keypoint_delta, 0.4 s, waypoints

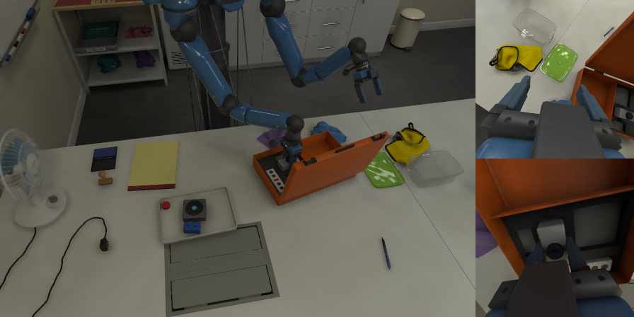R 227 1112 1001, 0 100 0, 40 0 -92, 44. L 583 887 1180, 36 77 -53, -83 0 -56, 94. Base. Camera 1182, 0 74 67, 100 0 0

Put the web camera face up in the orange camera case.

R500505500502501496497501506 L500500500 B500500500
